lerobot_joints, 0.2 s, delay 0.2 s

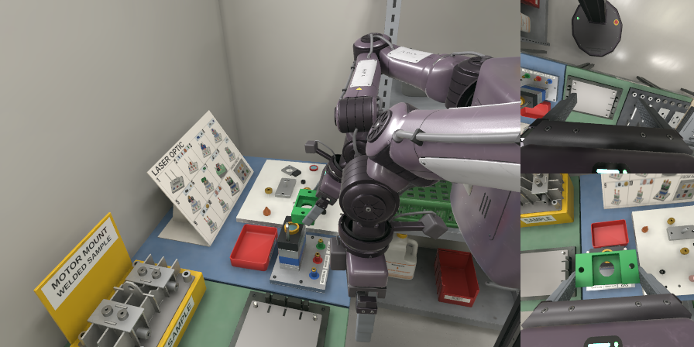R joints 92 60 -102 141 -83 -37 0, 397 -218 198, 49 -9 -87, -17 -98 0, 104. L joints 151 34 -129 139 -54 32 -172, 323 131 303, 0 0 -100, 0 100 0, 110. Torso joints 828. Base. Camera 387 491 782, 15 -82 -56, -99 -12 -9
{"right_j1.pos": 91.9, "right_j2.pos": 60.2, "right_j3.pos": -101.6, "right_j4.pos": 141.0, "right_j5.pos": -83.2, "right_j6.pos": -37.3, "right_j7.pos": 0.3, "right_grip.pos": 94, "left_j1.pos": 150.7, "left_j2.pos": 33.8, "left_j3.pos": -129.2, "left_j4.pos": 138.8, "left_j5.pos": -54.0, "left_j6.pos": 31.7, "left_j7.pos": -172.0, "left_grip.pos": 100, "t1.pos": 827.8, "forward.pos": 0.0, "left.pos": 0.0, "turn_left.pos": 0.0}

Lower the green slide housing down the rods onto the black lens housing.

{"right_j1.pos": 93.6, "right_j2.pos": 61.0, "right_j3.pos": -103.3, "right_j4.pos": 135.9, "right_j5.pos": -78.1, "right_j6.pos": -36.2, "right_j7.pos": -7.1, "right_grip.pos": 85, "left_j1.pos": 150.4, "left_j2.pos": 33.7, "left_j3.pos": -129.3, "left_j4.pos": 138.8, "left_j5.pos": -53.9, "left_j6.pos": 31.4, "left_j7.pos": -172.1, "left_grip.pos": 100, "t1.pos": 829.2, "forward.pos": -0.1, "left.pos": -0.1, "turn_left.pos": 0.0}
